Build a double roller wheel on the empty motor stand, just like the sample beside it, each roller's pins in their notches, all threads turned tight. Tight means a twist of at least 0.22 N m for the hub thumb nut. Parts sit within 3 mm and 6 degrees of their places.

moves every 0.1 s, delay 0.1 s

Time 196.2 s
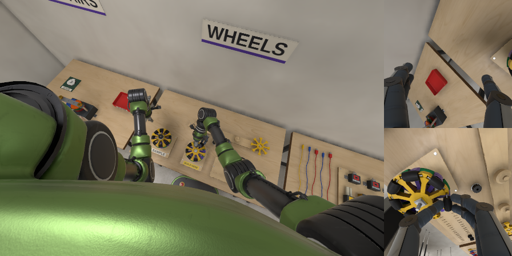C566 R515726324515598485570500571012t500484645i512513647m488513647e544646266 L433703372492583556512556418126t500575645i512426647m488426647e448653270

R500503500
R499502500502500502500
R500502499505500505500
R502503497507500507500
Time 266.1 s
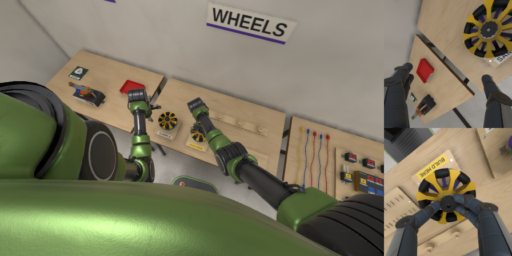C566 R514724345496600506443493582023t500479645i512518646m488519646e536637281 L433703372492583555512556418126t500575645i512426647m488426647e448653270

R501499499500573501500
R501499499500572501500
R501499499500573501500
R501500499501573502500
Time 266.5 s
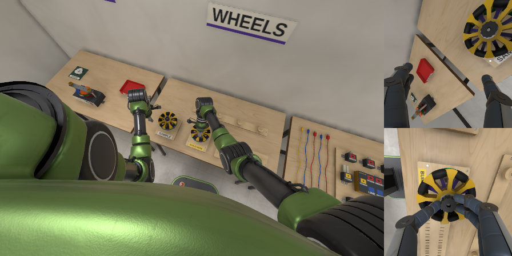C566 R513724345503600507527492596023t500479645i512518646m488519646e541638280 L433703372492583555512556418126t500575645i512426647m488426647e449653270

R501499499501573502500
R501499499501573501500
R501499499501573501500
R501500499501573501500
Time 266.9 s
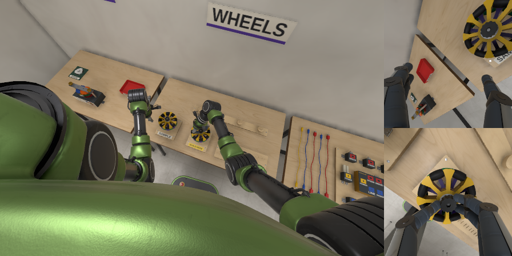C566 R513724345507600502591492541023t500479645i512518646m488519646e546644270 L433703372492583555512556418126t500575645i512426647m488426647e448653270

R502500499502573501500
R502499499502572501500
R502499498502568500500
R501499499502561500500
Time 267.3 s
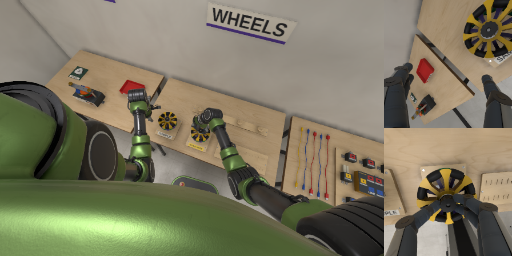C566 R513724345507600496589492456023t500478645i512517646m488518646e548649258 L433703372492583555512556418126t500575645i512426647m488426647e448653270

R501499499502542500500
R500499499502522501500
hold
R500499499502502500500
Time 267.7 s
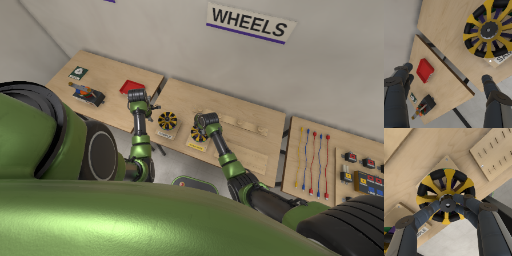C566 R513724346503600493552492415023t500478645i512517646m488518646e548650254 L433703372492583555512556418126t500575645i512426647m488426647e448653270

hold
Ri500496499m500493497
R500499499501499500500t500508497i500497499m500495498
R500499499500495500500t500503499i500499499m500498499
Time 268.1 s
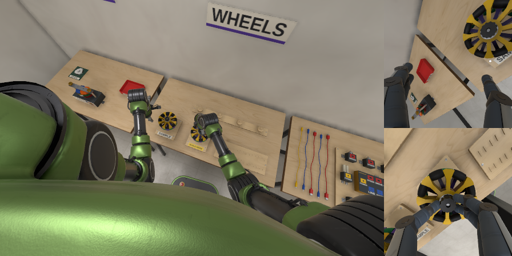C566 R513724346503600494550493414023t500478645i512517646m488518646e548650253 L433703372492583555512556418126t500575645i512426647m488426647e448653270

R500499498500488500500t500499500i500501500m500501500
R501499498500471500500t500498500i500501500m500502500
R500499498501455500500t500497500i500503500m500503500
R500499498501442500500t500497500i500504500m500504500
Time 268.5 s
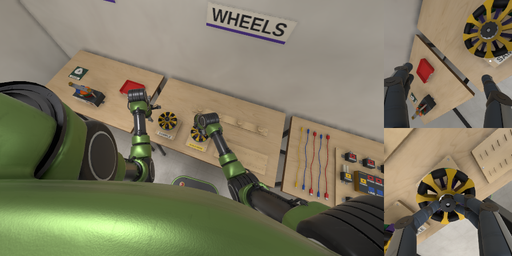C566 R513724345504600494562492422026t500476645i512519646m488519646e548650254 L433703372492583555512556418126t500575645i512426647m488426647e448653270

R500499499501436500500t500498500i500503500
R500499500501433501500
R500499500500431501500t500501500i500502500m500503500
R500499499500431501500t500501500i500502500
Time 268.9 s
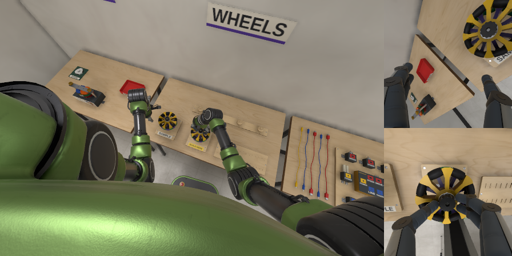C566 R513724345508600499598492484032t500473645i512522646m488523646e548648261 L433703373492583556512556418126t500575645i512426647m488426647e448653271

R500498499500431500500i500502500
R501499498500432500500t500499500
R501499498499432500500
R501499498499432500500i500501500
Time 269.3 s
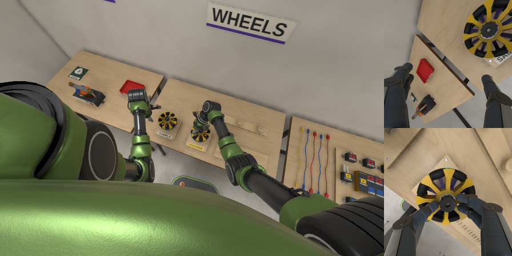C566 R513724345506600506578492562034t500474645i512524646m488525646e545643272 L433703372492583555512556418126t500575645i512426647m488426647e448653270

R501498498499432499500
R501498498500432499500
R501499498500432500500
R501499498499432500500
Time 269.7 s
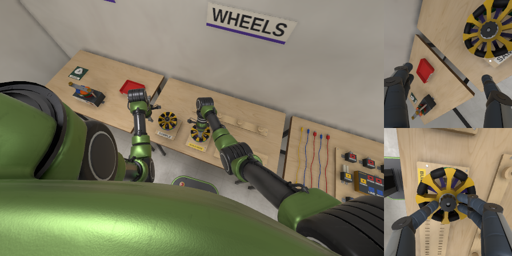C566 R514724345501600508507492599035t500473645i512525646m488525646e540638280 L433703372492583555512556418126t500575645i512426647m488426647e448653270

R501499499499432499500
R501499499500432499500
R501499499500432499500
R501499499500432499500
